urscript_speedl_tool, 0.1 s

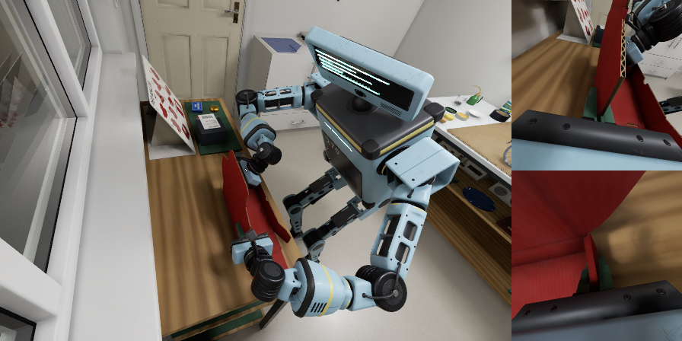R 21 715 592, -55 81 -20, -34 0 94, 9. L 56 650 388, -32 35 88, 94 4 33, 3. Base. Camera 734, 11 71 70, 99 -16 0

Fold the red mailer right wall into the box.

speedl(in_tool([0.000, 0.000, 0.000, 0.00, 0.00, 0.00]), a=5) # right
rq_move(255) # right
speedl(in_tool([-0.023, 0.003, -0.170, -0.01, -0.26, -0.09]), a=5) # left
rq_move(200) # left
set_base([0.000, 0.000, 0.00])
